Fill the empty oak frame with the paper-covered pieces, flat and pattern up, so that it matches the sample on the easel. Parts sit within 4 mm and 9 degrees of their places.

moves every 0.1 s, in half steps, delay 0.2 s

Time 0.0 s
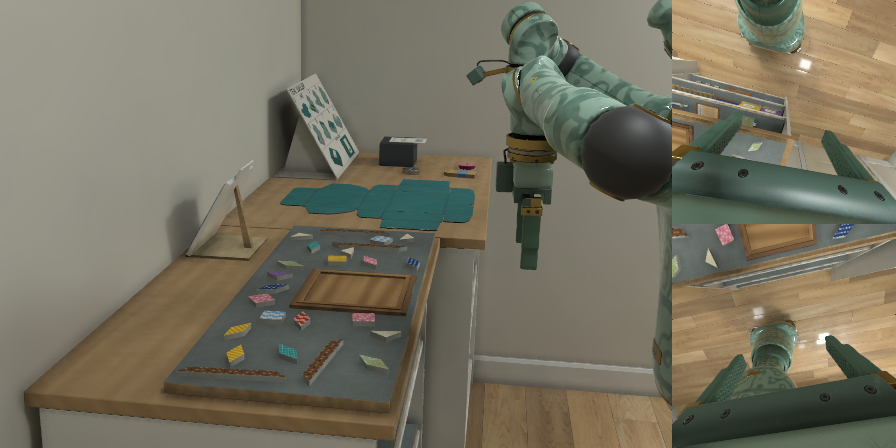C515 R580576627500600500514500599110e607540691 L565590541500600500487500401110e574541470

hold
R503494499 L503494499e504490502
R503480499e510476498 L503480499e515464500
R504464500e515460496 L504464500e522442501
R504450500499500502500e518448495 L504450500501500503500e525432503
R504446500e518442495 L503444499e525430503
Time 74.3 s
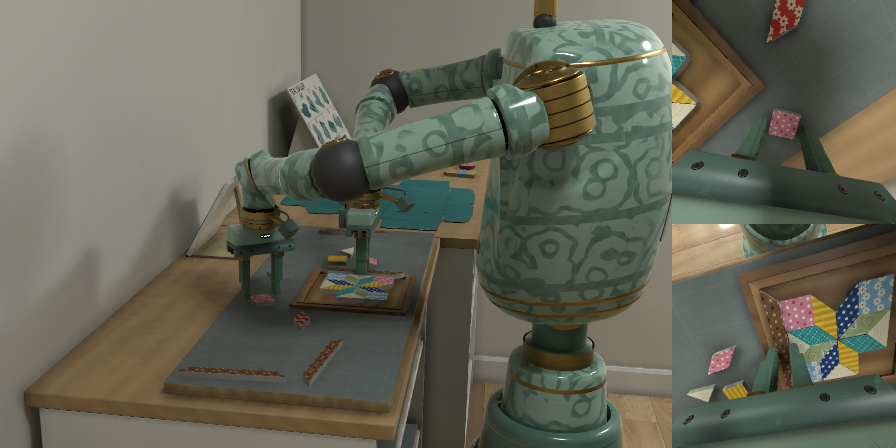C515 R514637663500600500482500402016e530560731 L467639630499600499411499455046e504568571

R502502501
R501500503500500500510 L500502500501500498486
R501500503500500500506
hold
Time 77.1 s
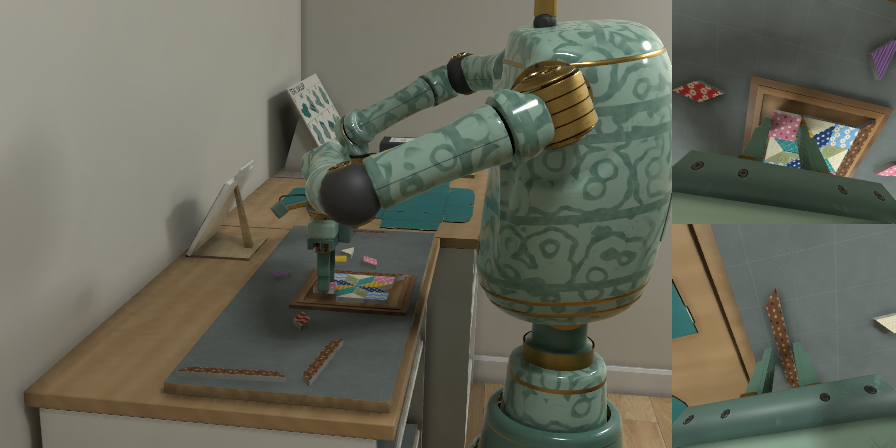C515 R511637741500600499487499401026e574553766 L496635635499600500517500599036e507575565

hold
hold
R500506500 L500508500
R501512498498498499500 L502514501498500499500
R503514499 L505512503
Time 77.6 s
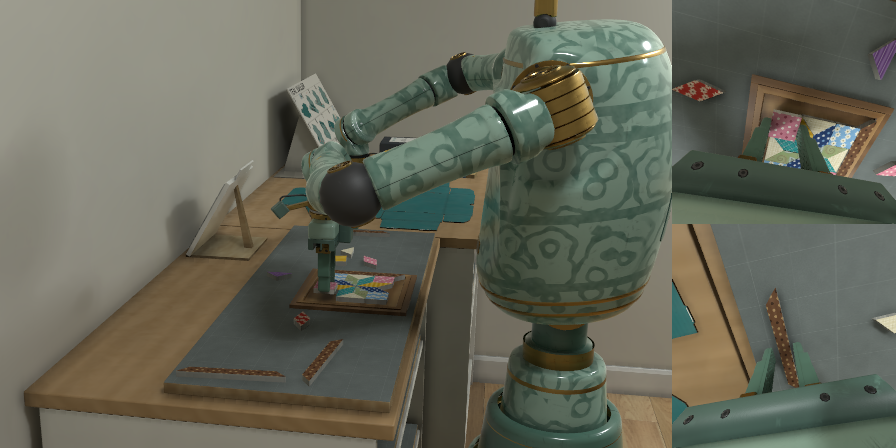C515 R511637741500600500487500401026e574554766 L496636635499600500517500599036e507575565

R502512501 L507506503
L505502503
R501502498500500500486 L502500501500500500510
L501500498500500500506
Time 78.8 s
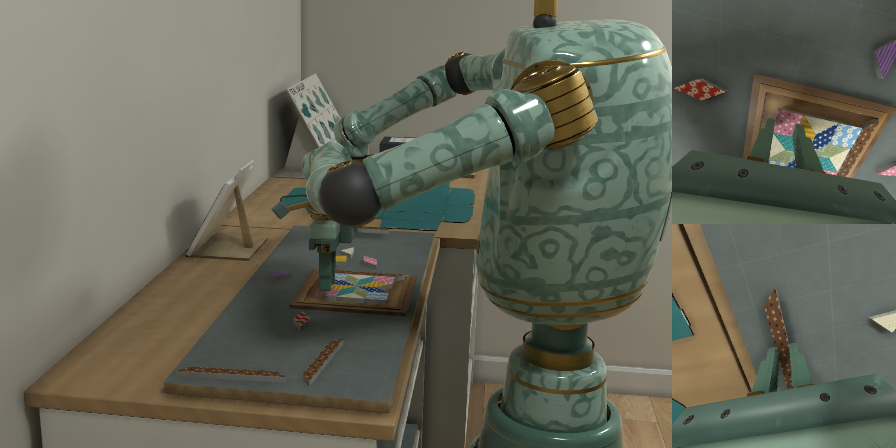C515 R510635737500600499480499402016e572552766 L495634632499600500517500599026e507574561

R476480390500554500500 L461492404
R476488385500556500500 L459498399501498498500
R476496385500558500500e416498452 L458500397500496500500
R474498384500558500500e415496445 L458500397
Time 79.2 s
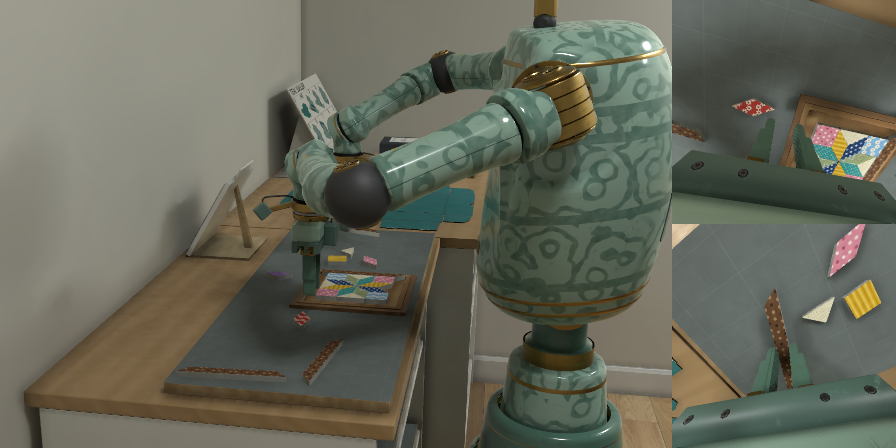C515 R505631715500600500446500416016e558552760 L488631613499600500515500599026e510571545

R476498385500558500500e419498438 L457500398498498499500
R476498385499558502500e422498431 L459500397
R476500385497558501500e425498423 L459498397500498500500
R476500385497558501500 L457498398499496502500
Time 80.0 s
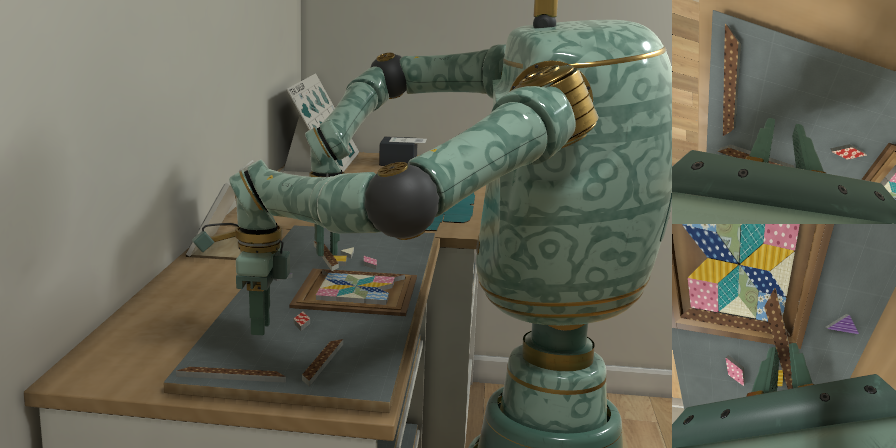C515 R495632665500600500401499487016e526551727 L470632568500600500512501599026e523567521

R484516426497538501500 L471518434499498502500
R492516456497524501500 L484514459
R496512480499512502500 L493510481
L498506495
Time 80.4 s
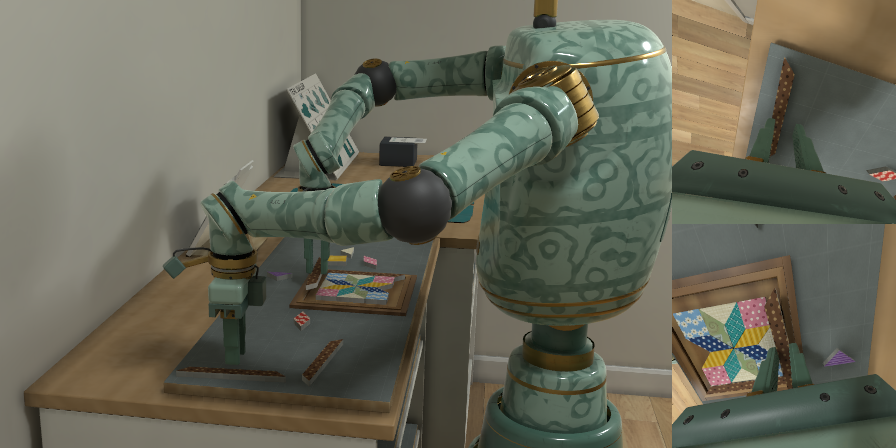C515 R492634649500600499401500515016e521553711 L464636553500600500511500599026e526567519

hold
hold
hold
R503506499 L502506501500498500500
R503512499 L502510501
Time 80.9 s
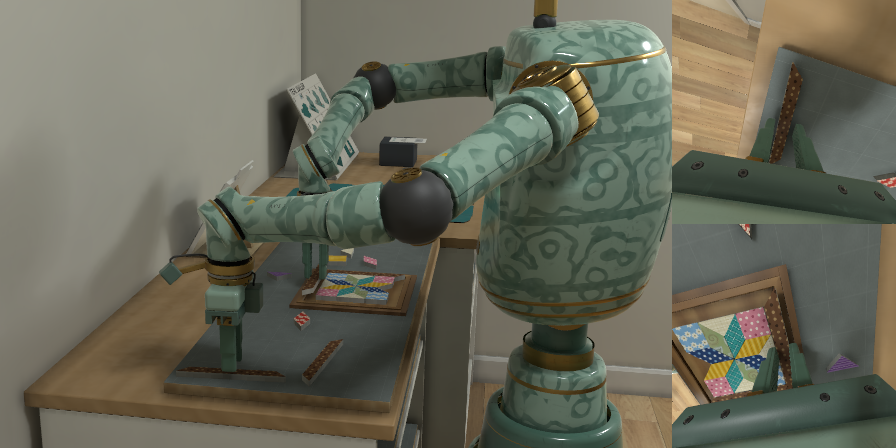C515 R492635648499600499401499517016e521554711 L463637553499600499511501599026e526568519

R504510500 L502508501
R506502501
R504500500
R503500499
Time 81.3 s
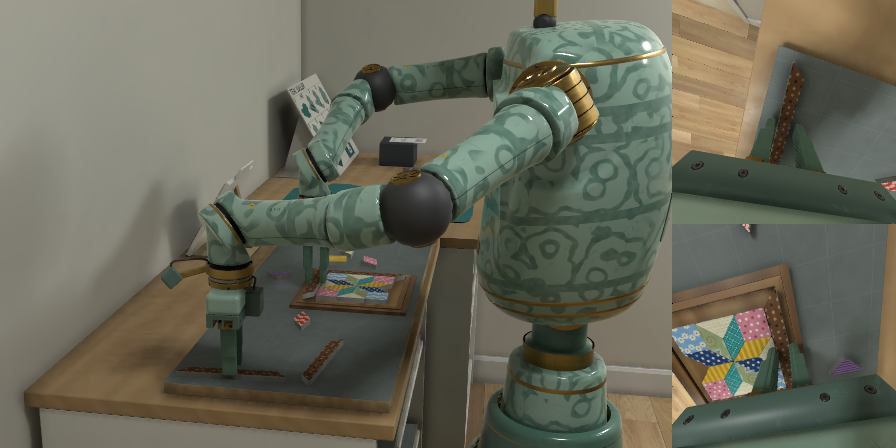C515 R492637648499600499401499517016e521555710 L464638553499600499510501599026e526568519

R501502498 L500504500
R500504500 L500508500
hold
R499500502500500500510 L502502501500500500486
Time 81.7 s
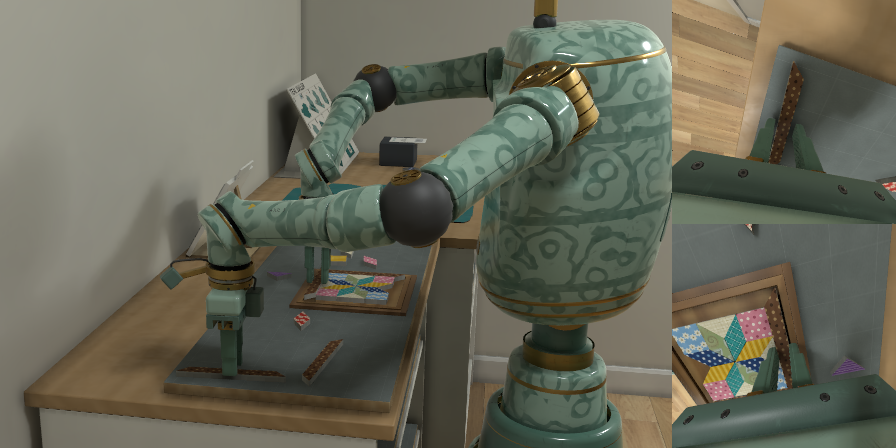C515 R493638647499600499401499517016e521555710 L464639553499600499510501599026e526569520

R499500502500500500506
hold
hold
R502496501 L502496501
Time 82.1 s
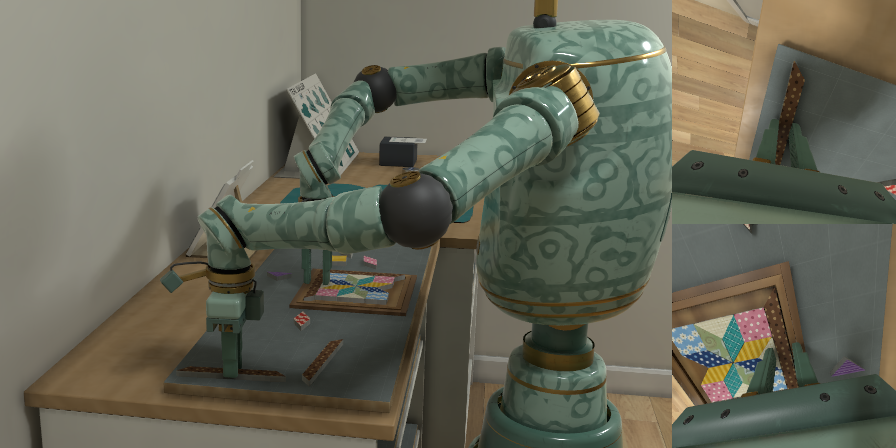C515 R492638648499600499401499517022e521556710 L464640553499600499510501599016e526569520

R502486505 L505486504500500500495
R504474511500500500513 L508474512
R507468528 L523468535500502500500
R511470547500498500500 L538470562
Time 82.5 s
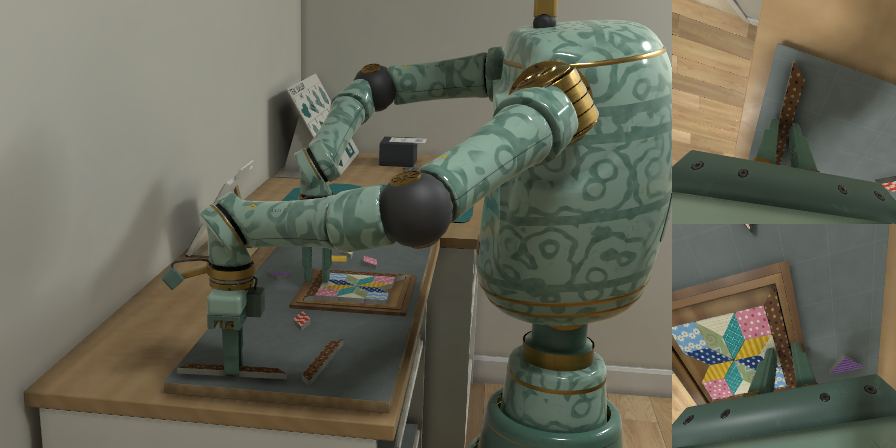C515 R493635649499600499401499517036e521554712 L464637554499600499510501599016e526568519

R519482564 L553474584
R521492574500498500500 L562480599501504498500
R523500579 L564490605
R521500578500498500500 L566496605501504498500
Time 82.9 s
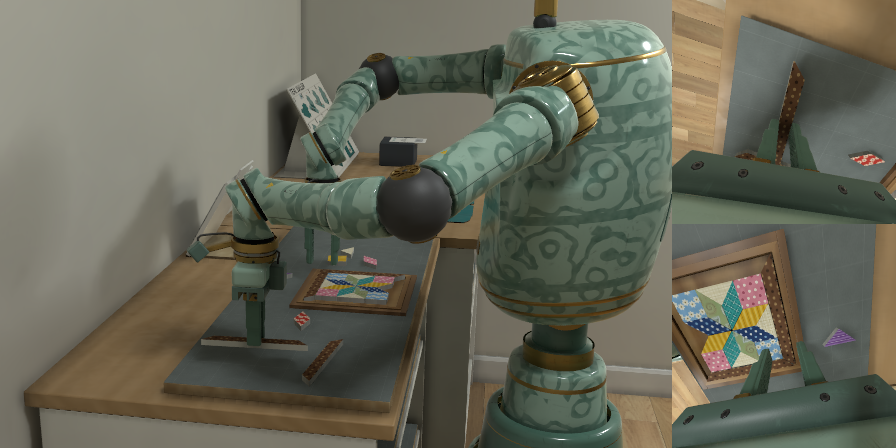C515 R496631662499600499401499516035e525550724 L474632571499600499512501599016e525567520

R521500578 L566498605
R521500578501498498500 L566500605501502498500
R523500579501496498500e544490558 L564500605500502500500
R523500579 L564500605500504500500
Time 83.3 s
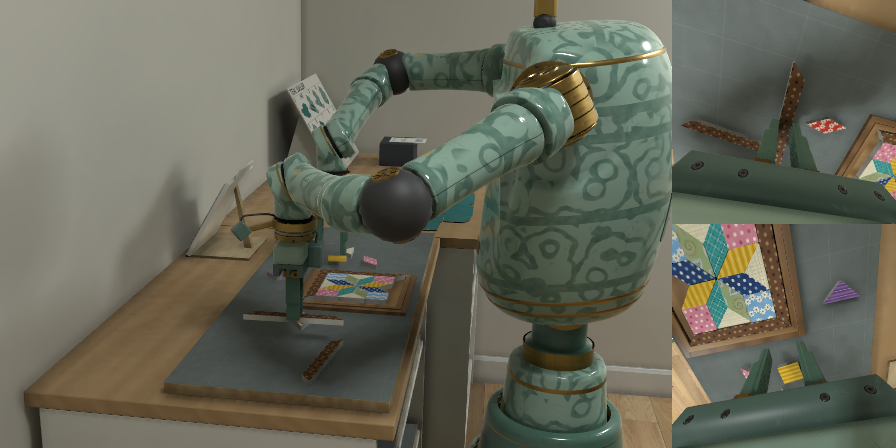C515 R500631679499600499401499514035e534550739 L488632594499600499514501599016e518570529

R521506578 L564500605
R522512576501498498500 L563504602501502498500
R520518567 L554510587501502498500
R514520551 L541516568
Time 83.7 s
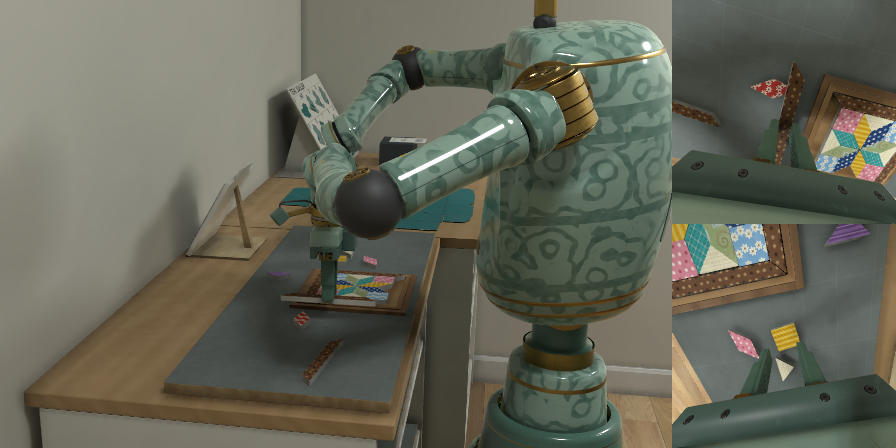C515 R504633696499600499401500512035e544549750 L501632616499600499516501599016e511573546

R508516530 L525514540502502501500
R504512515 L514512517
L506506505
hold
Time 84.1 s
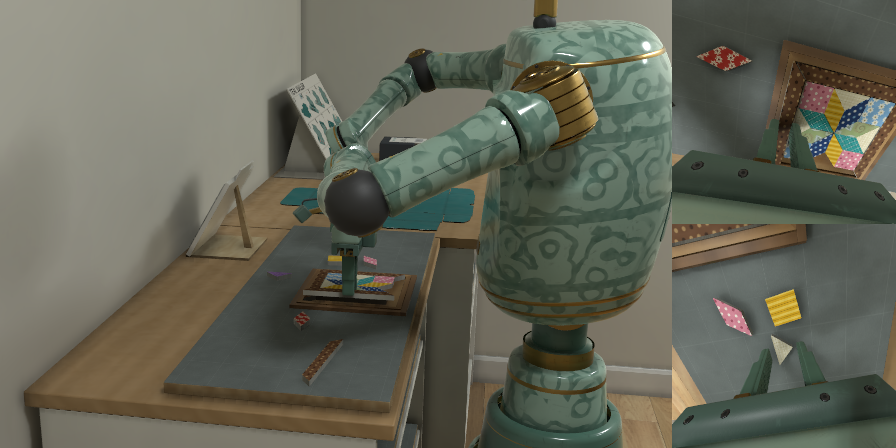C515 R506636703500600499401500512035e549551754 L507635626499600500517501599016e509576555

hold
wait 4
R501498498
hold
hold
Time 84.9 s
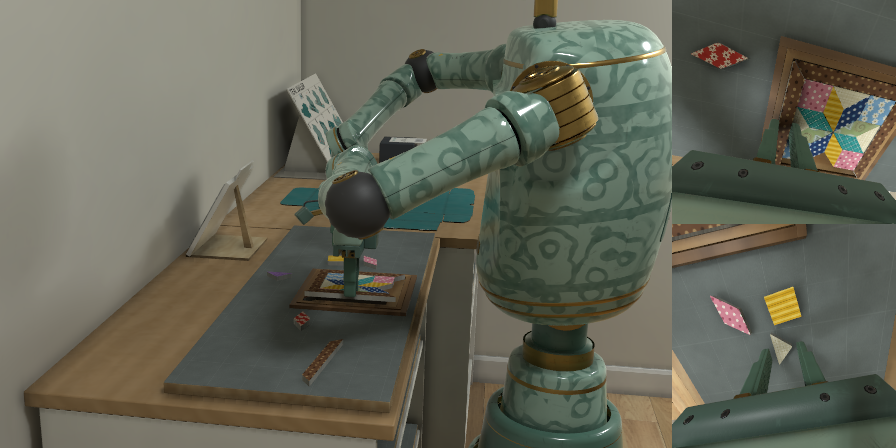C515 R506637703500600499401500512035e549551754 L507636627499600500517500599016e509576555

hold
R500506500499498502500 L500506500
R502512501 L502512501
R502510501 L501510503
L500504504
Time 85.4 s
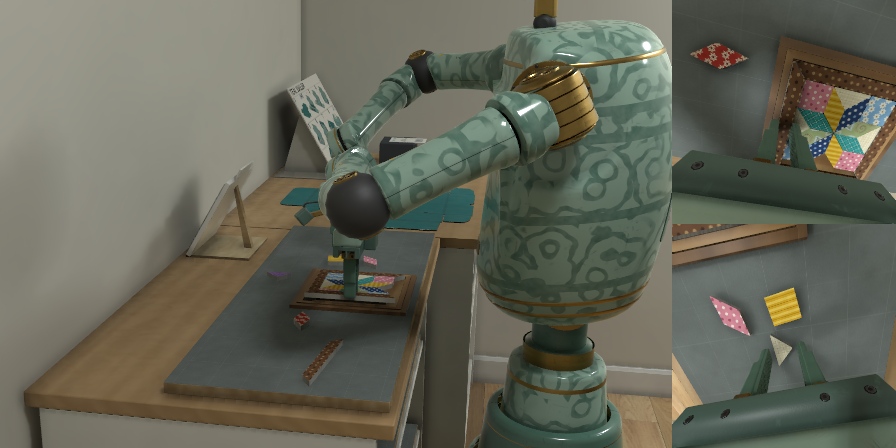C515 R506638703499600499401499511035e550552754 L507637627499600500517500599016e509577555

R501500498 L498500504
hold
R503504499 L500502500
R502508501
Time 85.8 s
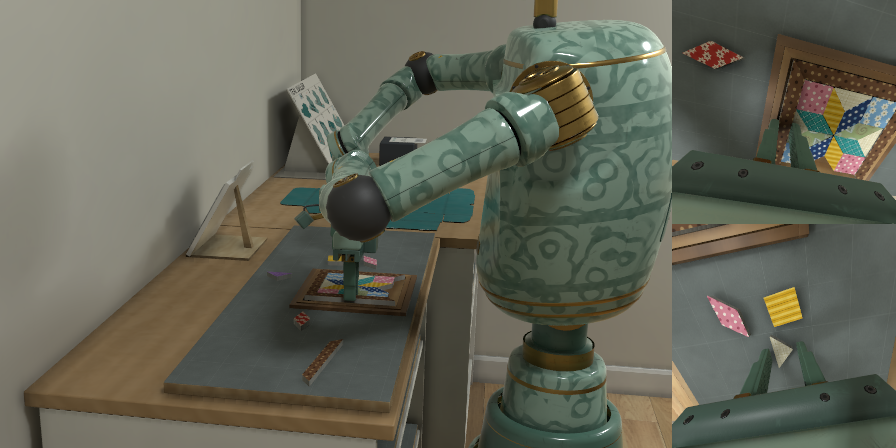C515 R506638703499600499401499511035e549552754 L507638627499600500517500599016e509578556

R500506500 L501502498
R500502500500500500486 L499500497500500500510
L499500497500500500506
hold
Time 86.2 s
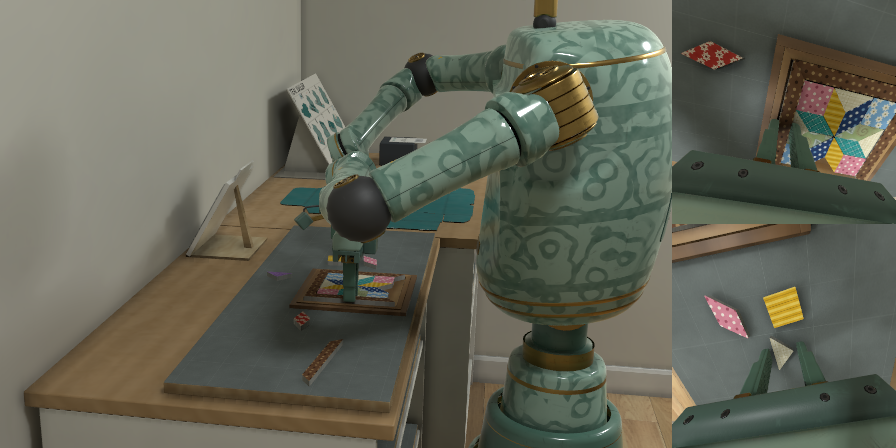C515 R506640703499600499401499511027e549553754 L507638627499600500517500599018e510578556

hold
R501496498 L503498499
R502486492500500500495 L501486494500496500500
R506474483 L497474483500488500504
R514470456500502500500 L492470456500470500500
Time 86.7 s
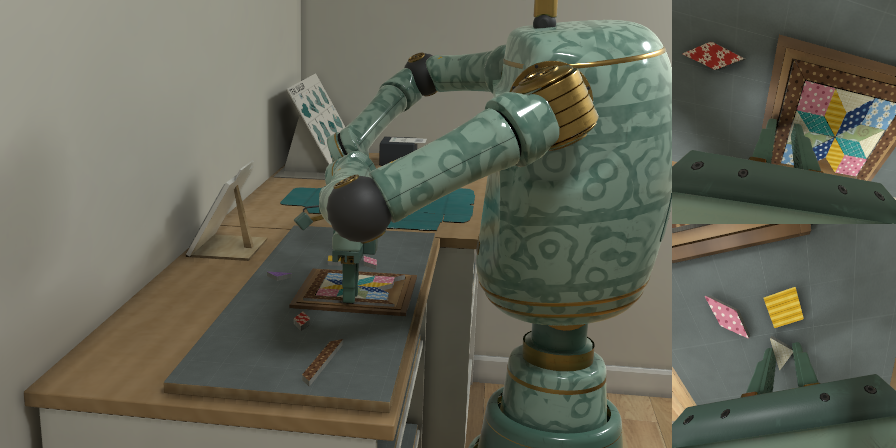C515 R506639703499600499401499511025e549552754 L507637627499600500516500599022e509577555

R521470426 L488472426500450500500
R528474398503502499500 L481482399500432500500
R533480381501504498500 L479492380498420499500
R536488375500504500500e429494421 L477498375499416497500
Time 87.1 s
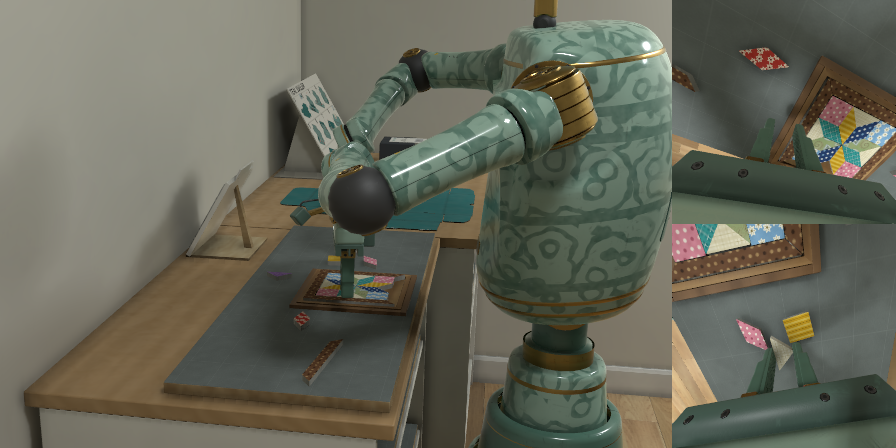C515 R510633688499600499401499513025e542550748 L504632612499600500482500598026e512571541

R537496374e429494410 L477500375500416500500
R537502374498504499500e434504399 L477508375500414500500
R535504377 L478514377498416499500
R531510395498504499500 L479518393498430499500
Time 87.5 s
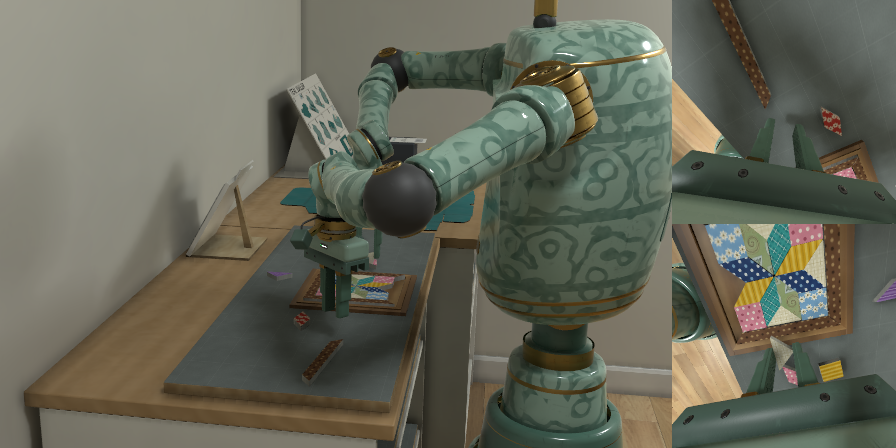C515 R518632661499600500401499516025e527549729 L499632585499600500427499568026e525565519

R523516418 L483518417500446500500
R515516449 L490514449499466502500
R506512477 L498512477497484501500
R503506495 L499506493498494499500
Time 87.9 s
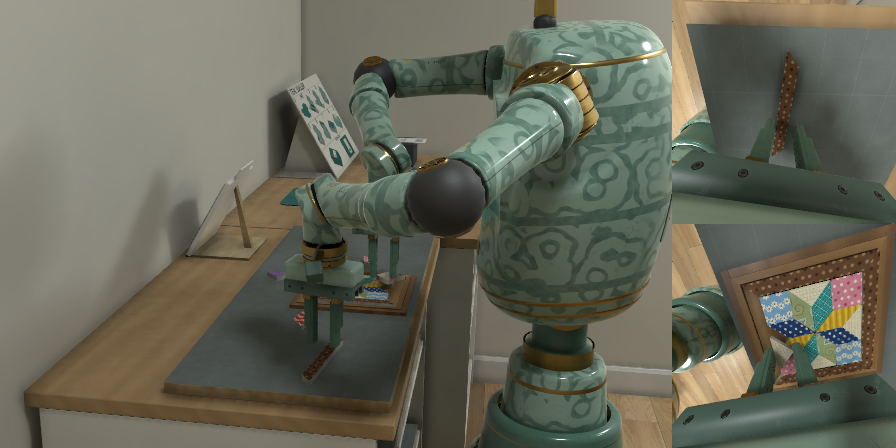C515 R524635643500600500401500517025e521552711 L496636567499600500405499532026e535562509

hold
hold
hold
R500508500 L502506501
R500514500499500502500 L502512501501502503500
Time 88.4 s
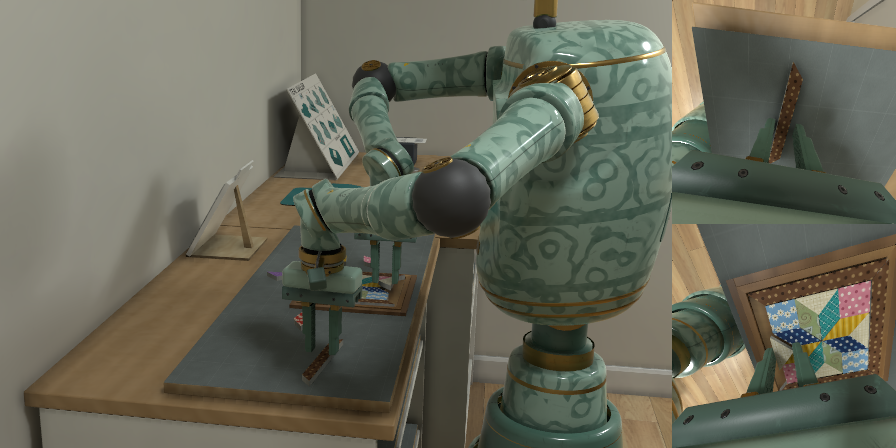C515 R524635642500600499401500517025e520553711 L496637566499600499404500530026e535562509

R497512501 L500514500
R495506502 L500510500
L502506501
R500502500500500500510 L502502501500500500486
